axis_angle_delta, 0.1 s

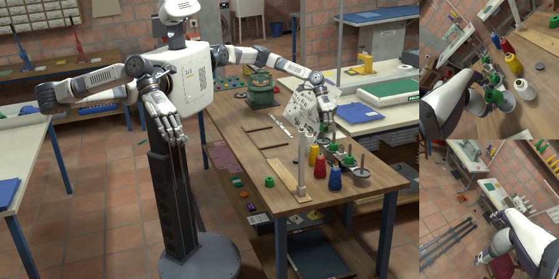R 359 -420 475, 0 -1 -100, 96 -29 0, 96, tips 15 -12 123, 21 106 124, 4 106 125, -13 107 122, -28 104 102. L 481 502 151, 2 1 -100, -76 65 -1, 30, tips 14 -22 124, 24 -67 125, 7 -68 126, -10 -43 56, -22 -42 51. Base. Camera 1143 -1187 976, -57 69 -44, 80 59 -10

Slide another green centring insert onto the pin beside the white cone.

right position: 0.0 0.0 0.0; thumb: 0.0 0.0 0.0
left position: 0.1 0.0 -3.4; rotation: 0.79 -0.62 -0.05 0.1; gripper: 1.5; thumb: 0.1 -1.5 -0.3; index: -0.1 0.7 -0.2; middle: 0.0 0.7 -0.2; ring: 0.0 0.0 0.0; little: 0.1 0.0 0.1
base: 0.0 0.0 0.0
